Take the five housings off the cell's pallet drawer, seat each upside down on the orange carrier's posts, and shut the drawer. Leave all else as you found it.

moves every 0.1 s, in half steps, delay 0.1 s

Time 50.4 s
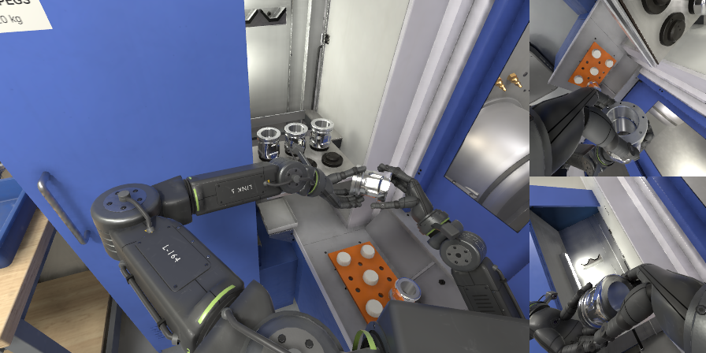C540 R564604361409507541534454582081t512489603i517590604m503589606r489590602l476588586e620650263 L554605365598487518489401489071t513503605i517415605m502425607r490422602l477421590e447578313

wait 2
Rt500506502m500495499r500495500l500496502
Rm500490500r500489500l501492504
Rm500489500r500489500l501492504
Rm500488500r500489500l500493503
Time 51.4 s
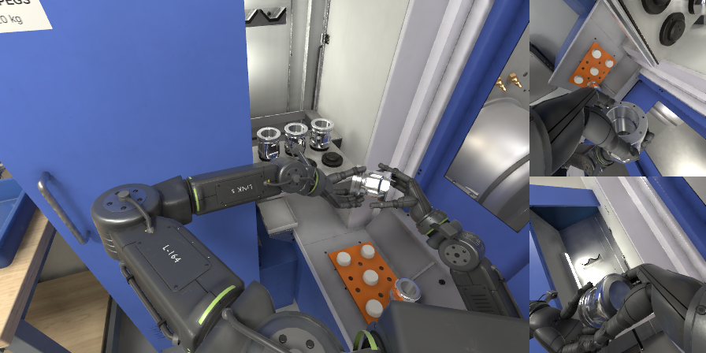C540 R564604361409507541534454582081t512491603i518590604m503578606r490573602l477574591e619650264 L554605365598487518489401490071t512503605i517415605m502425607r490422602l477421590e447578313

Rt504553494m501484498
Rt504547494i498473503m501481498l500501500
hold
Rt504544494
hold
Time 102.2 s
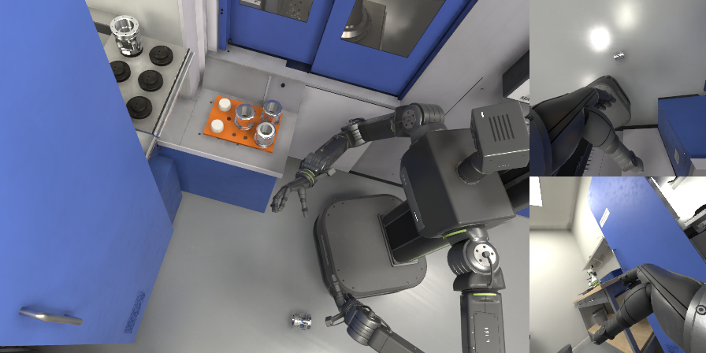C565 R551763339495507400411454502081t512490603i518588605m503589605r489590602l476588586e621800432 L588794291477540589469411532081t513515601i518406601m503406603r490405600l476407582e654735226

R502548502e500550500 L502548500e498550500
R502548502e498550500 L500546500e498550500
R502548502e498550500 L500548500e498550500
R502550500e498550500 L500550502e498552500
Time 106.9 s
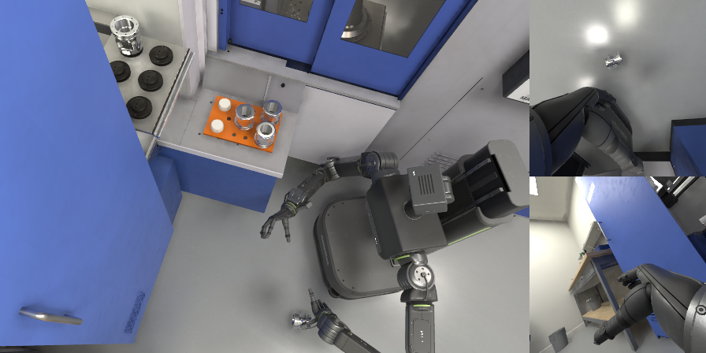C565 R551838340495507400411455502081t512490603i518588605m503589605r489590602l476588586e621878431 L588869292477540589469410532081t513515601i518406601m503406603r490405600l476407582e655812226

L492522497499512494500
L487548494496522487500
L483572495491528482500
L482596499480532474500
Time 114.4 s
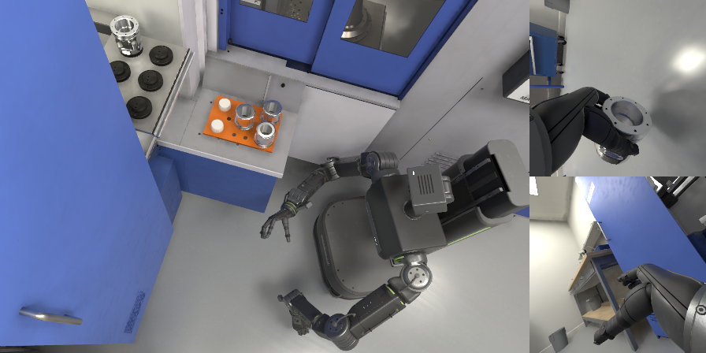C565 R551838340495507400411455502081t512490603i518588605m503589605r489590602l476588586e621878431 L593943274551585512511479597065t514499606i517420606m504422605r490423602l476421590e606840260

hold
R500496500 L500496500
R500492500e500492500 L500490500t497458495r501510500e500494500
R502486502e500484502 L500484500e500486500
R502478502e500476502 L500476500e500478500
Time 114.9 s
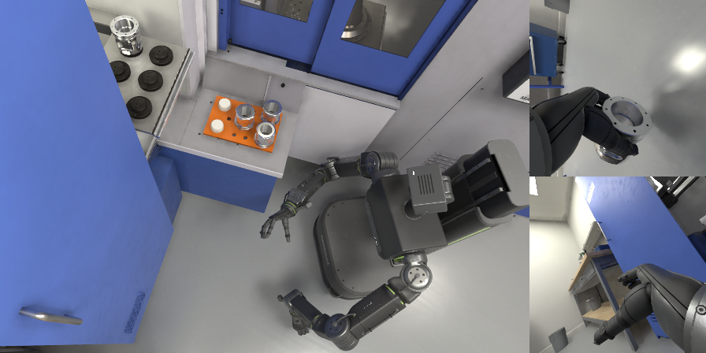C565 R551837340495507400411455502081t512490603i518588605m503589605r489590602l476588586e621878431 L593942274551585512511479597065t513499606i517420606m504422605r490423602l476421590e606839260

R502470500e500470502 L500468500e500470500
R502462500e498462500 L500460500e500462500
R502454500e500456500 L500452500e500456500
R502448500e498452498 L500446500e500450500
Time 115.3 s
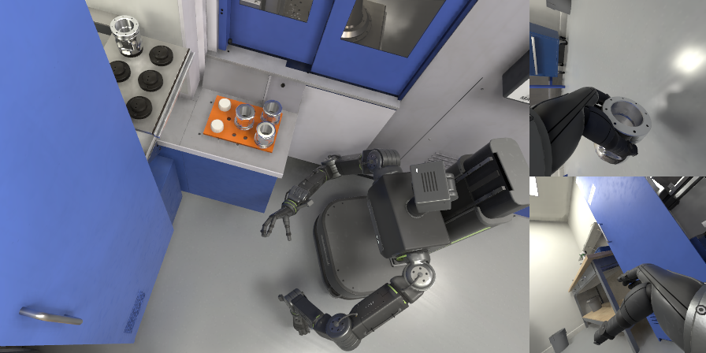C565 R551832340495507400411455502081t512490603i518588605m503589605r489590602l476588586e621873431 L593937274551585512511479597065t513499606i517420606m504422606r490423602l476421590e606835260

R500440500e497450495 L500440500t498459496i501522502e498444498
R500438500e497450493 L500436500e499442496
R502442500e498450498 L500440500e500444498
R502446500e500450498 L500444500e500448498
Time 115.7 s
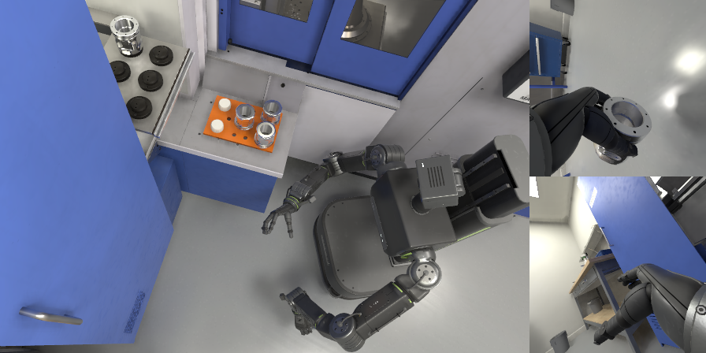C565 R551822340495507400411455502081t512490603i518588605m503589605r489590602l476588586e620864430 L593927274551585512511479597066t512499605i518419606m504422606r490423602l476421590e606825260

R502448500e500450500 L500446500e500450500
R502448500e500450500 L500446500e500450500
R502448500e500448502 L500446500e500448500
R502448502e500448502 L500446500e500448500
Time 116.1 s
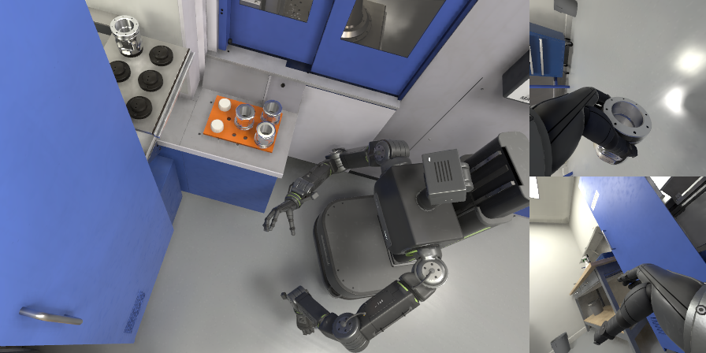C565 R551812340495507400411455502081t512490603i518588605m503589605r489590602l476588586e620855430 L593918274551585512511479597067t512500605i518419606m504422606r490423602l476421590e606816259

R502450502e500448502 L500448500e500450502
R502448502e500450500 L500446500e500448500
R502450500e498450500 L500448500t500458496i500524501r500511500e500450502
R502450500e498450500 L500448500e500450500
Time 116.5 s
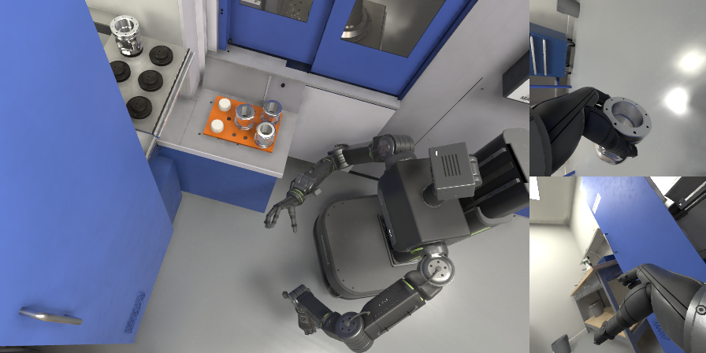C565 R551803340495507400411455502081t512490603i518588605m503589605r489590602l476588586e621846430 L593909274551585512511479597066t512500605i518419606m504422606r490423602l476421590e606807260

R502448500e498450500 L500446500e500448500
R500448500e498450500 L500446500e500448500
R502448500e498448500 L500446500e500448500
R502450500e498448502 L500448500e500450502
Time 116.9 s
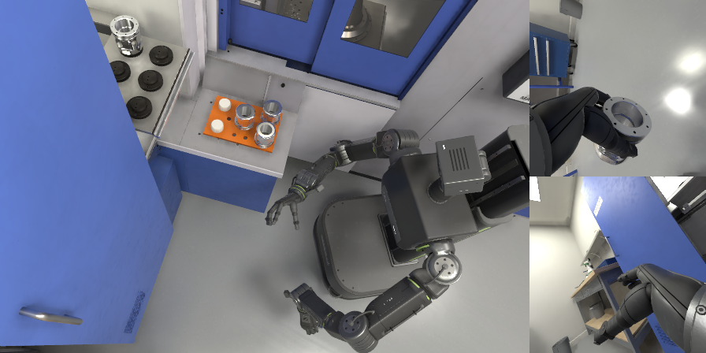C565 R551795340495507400411455502081t512490603i518588605m503589605r489590602l476588586e620837430 L593900274551585512511479597066t512499605i517420606m504422606r490423602l476421590e606798259

R502450500e500448502 L500448500e500450502
R502446502e498448500 L500444500t501458496i500522502r501511500e500448500
R502446502e498448500 L500444500e500448500
R502448500e498448500 L500446500e500450500
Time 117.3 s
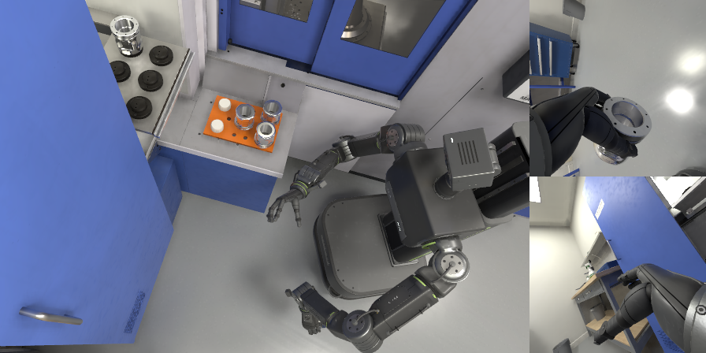C565 R551786340495507400411455502081t512490603i518588605m503589605r489590602l476588586e620828430 L593891274551585512511479597066t512500605i517419606m504422606r490423603l476421590e606789260

R502448500e498448500 L500446500e500448500
R502448500e498448500 L502446502t501458496i500525502m499516499r501509500e500448500
R502450502e500448500 L502446502e500450502
R502448502e498448500 L500446500e500448502
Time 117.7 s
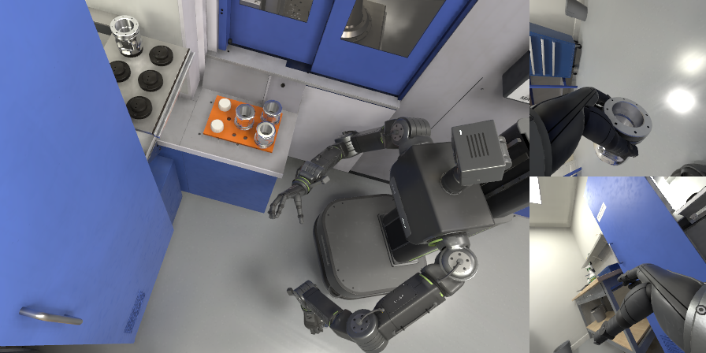C565 R551776340495507400411455502081t512490603i518588605m503589605r489590602l476588586e620819430 L593882274551585512511479597067t513500605i518418606m504423606r490424603l476421590e606780259

R502446500e498448500 L500444500e498448500
R502448500e498448500 L500446500e500448500
R502448500e498448500 L500446500e500448500
R502448500e498448500 L500446500e500450502
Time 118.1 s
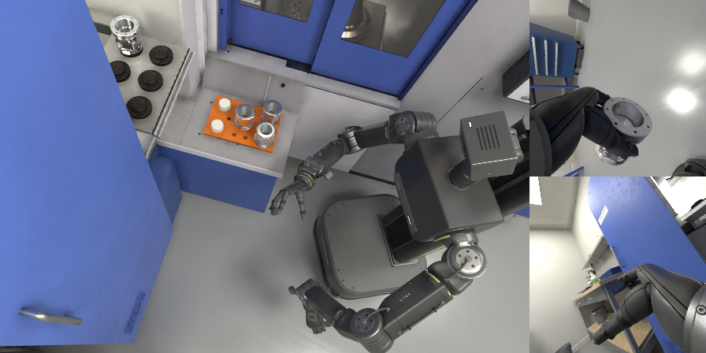C565 R551767340495507400411455502081t512490603i518588605m503589605r489590602l476588586e621810430 L593873274551585512511479597067t513500605i517418606m504423606r490424603l476421590e606771259

R502446500e498448500 L500444500e500446500
R502448502e498448500 L502446500e500448500
R502446502e498448500 L502446500e500448500
R502448502e498448500 L502446500e500448500
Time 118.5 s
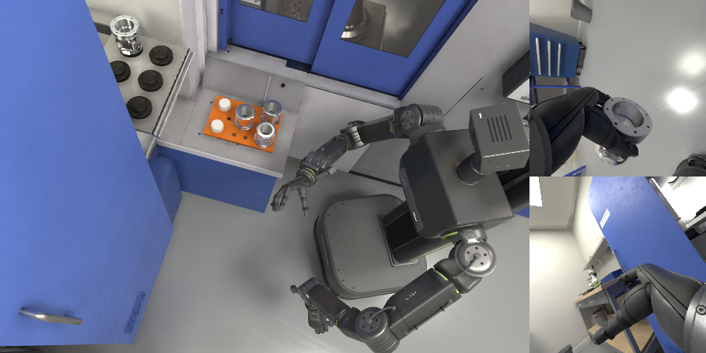C565 R551758340495507400411455502081t512490603i518588605m503589605r489590602l476588586e621801430 L593864274551585512511479597067t513500605i517418606m504423606r490424603l476421590e606762260

R502446500e498448500 L500444500e500448500
R502448500e498448500 L500444500e500448500
R502448500e498448500 L500446502e500448502
R502448500e498448502 L500446502e498448502
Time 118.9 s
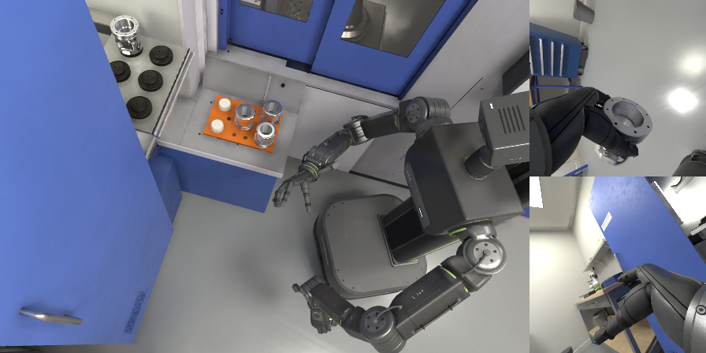C565 R551749340495507400411455502081t512490603i518588605m503589605r489590602l476588586e621792430 L593854274551585512511479597067t513500605i517418606m504423606r490424603l476421590e606752259

R502452502e498448502 L500450500e500452502
R502456502e499448504 L500454500e499456504
R502464502e501452506 L502462500e499462506
R502472500e499462504 L502470502e499470506
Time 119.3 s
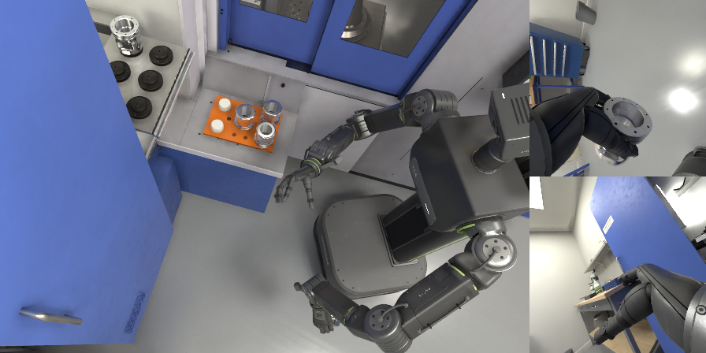C565 R551741340495507400411454502081t512490603i518588605m503589605r489590602l476588586e621783431 L593846274551585512511479597067t513500605i517418606m504423606r490424603l476421590e606744260

R502482500e498476502 L502478500e499482504
hold
R502494502 L500492500
hold
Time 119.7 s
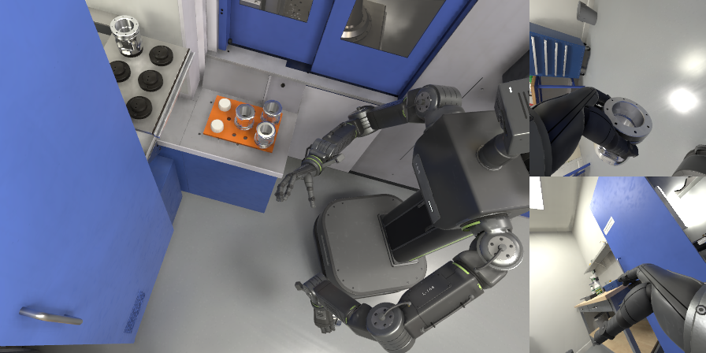C565 R551738340495507400411455502081t512490603i518588605m503589605r489590602l476588586e621778431 L593844274551585512511479597067t513500605i517418606m504423606r490424603l476421590e606740260

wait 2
R502494500 L500492500
R502486500e498488500 L500484500e498488500
R502472500e498474500 L500470500e500474502
R502456500e498458500 L502454500e500458500
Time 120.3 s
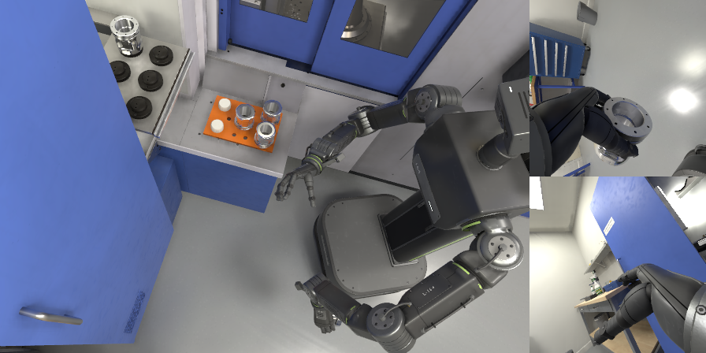C565 R551737340495507400411455502081t512490603i518588605m503589605r489590602l476588586e621777431 L593842274551585512511479597067t513500605i517418606m504423606r490424603l476421590e606739260

R504442501e496452497 L502440502e498446498
R504438503e497450495 L502436500e499440496
R502442502e497450495 L500440500e498444498
R502446500e498450498 L500444500e500448500
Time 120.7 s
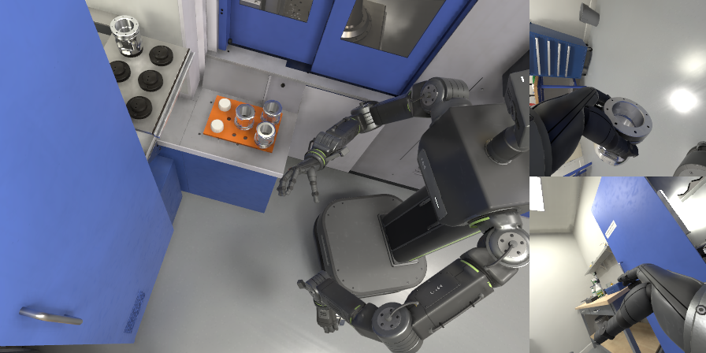C565 R551727340495507400411455502081t512490603i518588605m503589605r489590602l476588586e621770431 L593833274551585512511479597067t513500605i517418606m504423606r490424603l476421590e606731260

R502448500e498448500 L500446500e500450500
R502446500e498448500 L502444500e500448500
R504446503e498448500 L502444500e500448500
R504446503e498448500 L502444502e500448500
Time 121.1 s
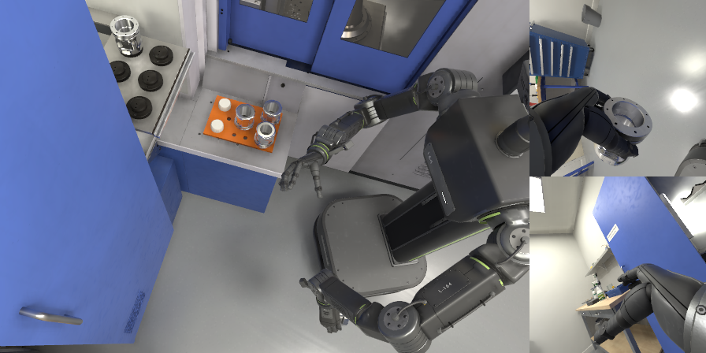C565 R551718339495507400411455502081t512490603i518588605m503589605r489590602l476588586e621761430 L593823274551585512511479597067t513500605i517418606m504423606r490424603l476421590e606721259

R502448500e498448500 L500446502e500448502
R502448500e498446502 L500446500e500448502
R502456500e499446506 L500454500e499454506
R502468502e501452508 L502466500e499464508
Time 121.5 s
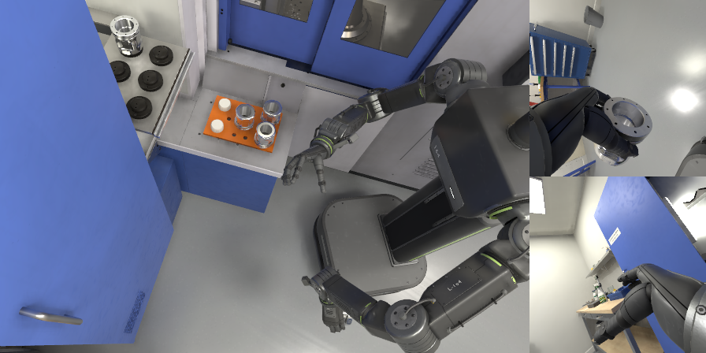C565 R551709339495507400411455502081t512490603i518588605m503589605r489590602l476588586e621752430 L593814274551585512511479597067t513500605i517418606m504423606r490424603l476421590e606712260

Re499472506
hold
hold
R502496500
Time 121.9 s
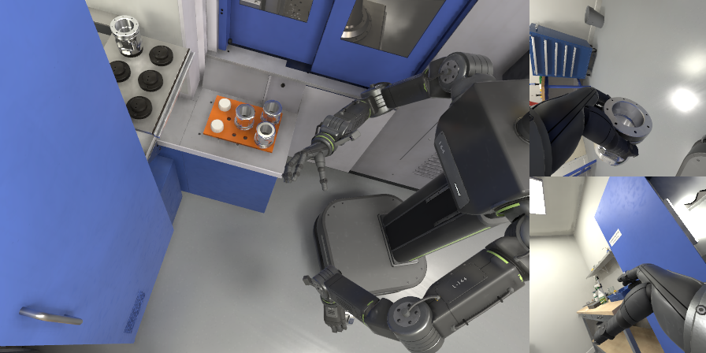C565 R551706340495507400411455502081t512490603i518588605m503589605r489590602l476588586e621746431 L593812274551585512511479597067t513500605i517418606m504423606r490424603l476421590e606708261

hold
hold
B501500499
B503501493
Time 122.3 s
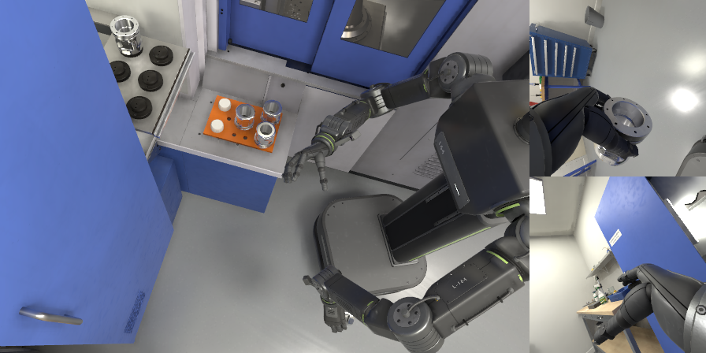C565 R551706339495507400411455502081t512490603i518588605m503589605r489590602l476588586e621746431 L593812274551585512511479597067t513500605i517418606m504423606r490424603l476421590e606708260

B508503483
B514505472
B520507462
B524508453
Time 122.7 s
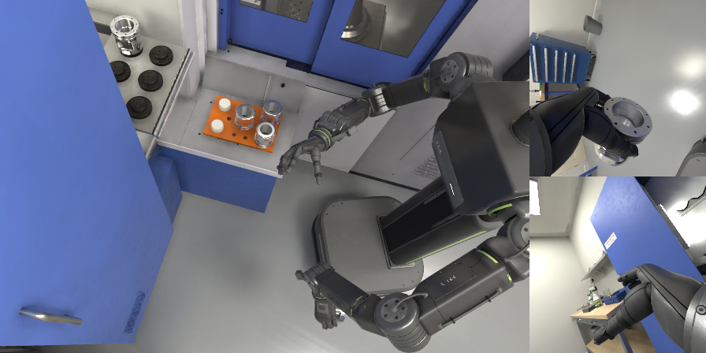C565 R546706345488507401411454507081t512490603i518588605m503589605r489590602l476588586e621746432 L584811277551585509517479596067t513500605i517418606m504423606r490424603l476421590e598708262

B528509445
B532510437
B536511431
B538511426
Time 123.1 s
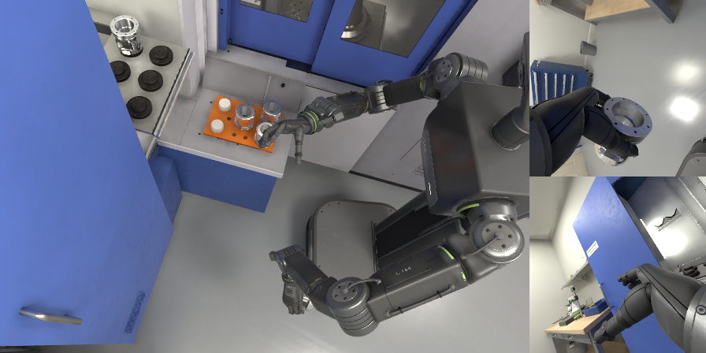C565 R533706361471507404414454523081t512490603i518588605m503589605r489590602l476588586e623746434 L559811288552585500533479592067t513500605i517418606m504423606r490424603l476421590e572708270

B540512423
B540512421
B541512421
B540512422
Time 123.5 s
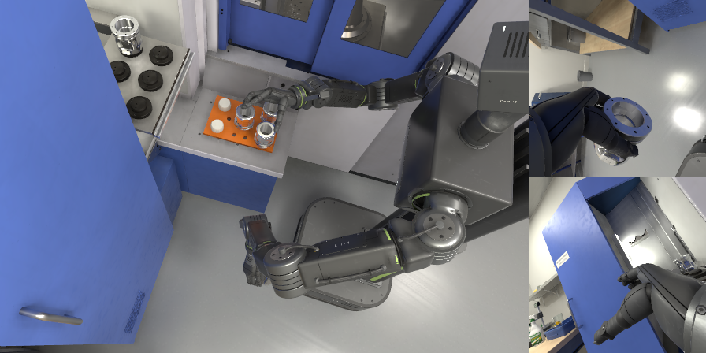C565 R521706387450507414421455542081t512490603i518588605m503589605r489590602l476588586e625746436 L529812309551585488554479582067t513500605i517418606m504423606r490424603l476421590e539708288

B539511425
B536511429
B533510434
B530509441
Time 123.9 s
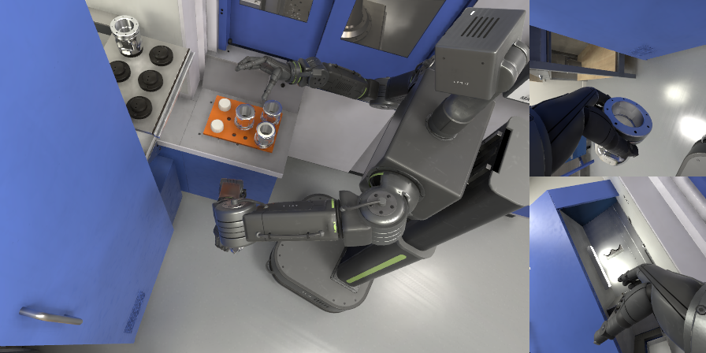C565 R516706413432507427433455558081t512490603i518588605m503589605r489590602l476588586e628746438 L506812335547585477571479568067t513500605i517418606m504423606r490424603l476421590e510708314

B526508449
B521507458
B516506468
B511504478
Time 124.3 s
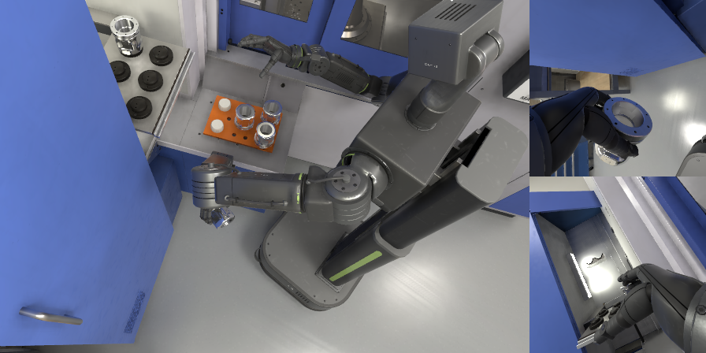C565 R516706430422507438442455568081t512490603i518588605m503589605r489590602l476588586e631746438 L495812355543585470580479557067t513500605i517418606m504423606r490424603l476421590e494708335

B506502489
hold
R504498499
hold
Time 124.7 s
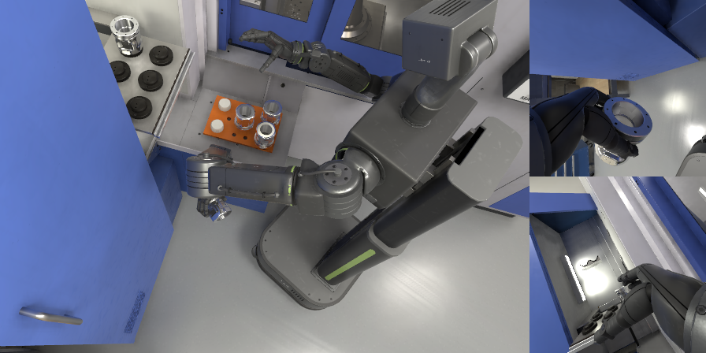C565 R516706434420507440444455569081t512490603i518588605m503589605r489590602l476588586e631746439 L493811359542585469582479554067t513500605i517418606m504423606r490424603l476421590e491708341

hold
R500502502498500500500 L500494502
R500510510493502493500 L500480510506494499500
R499520522484504485500 L502462525515486496500
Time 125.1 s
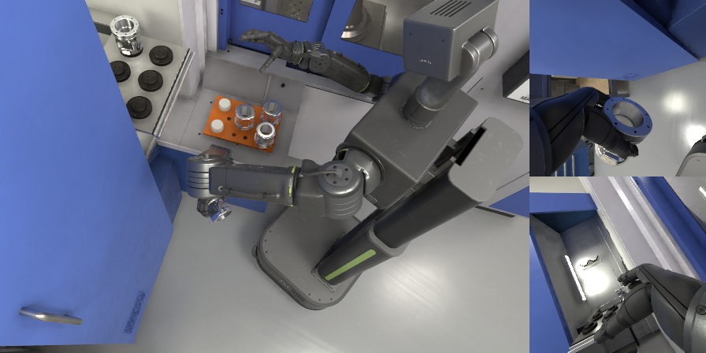C565 R516706434420507440444455570081t512490603i518588605m503589605r489590602l476588586e631746439 L493811359542585469581479554067t513500605i517418606m504423606r490424603l476421590e491708341

R496538540474506474500 L503432545530472493500
R492550553465506466500 L504404565540460490500
R492548551467506468500 L504386578549452487500
R494536538474506476500 L505378584553450486500
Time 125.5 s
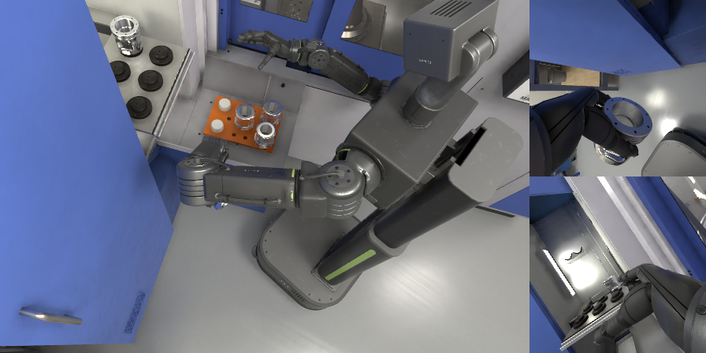C565 R514714441420510441440477577081t512490603i518588605m503589605r489590602l476588586e630748435 L493799369549587493570465563067t513500605i517418606m504423606r490424603l476421590e487701334

R499520520 L507374586555448486500
L509374586555448486500
L508374588555448484500
L508376588555448484500e500468451
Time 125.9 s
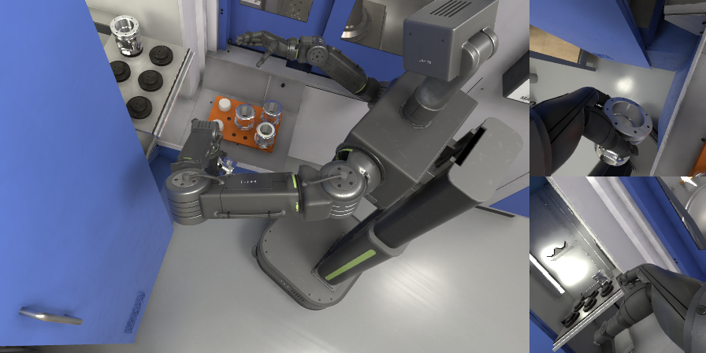C565 R514717445419511442441488580081t512490603i518588605m503589605r489590602l476588586e629748434 L495778385551578537546439565067t513500605i517418606m504423606r490424603l476421590e484691321

L508376588555448484500e501470458
L512378589555448484500
L512378589555448484500
L512378591555446486500
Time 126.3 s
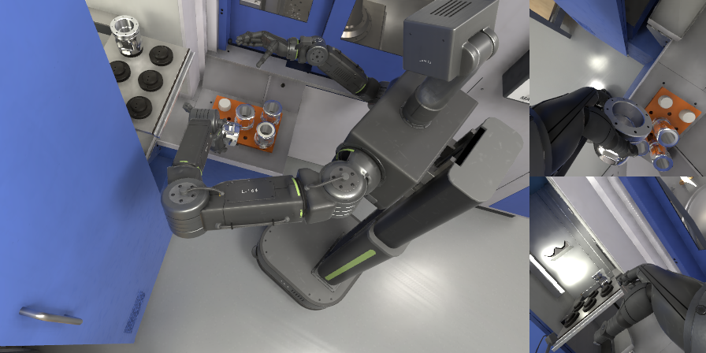C565 R514717445419511442441488580081t512490603i518588605m503589605r489590602l476588586e629748434 L496756402539555574520417552067t513500605i518418606m504423606r490424603l476421590e484685313

L514378591557446487500
L516380592557448487500
L516382592555450486500t500457495i501525501m498516498r500509500
L516388588553454486500
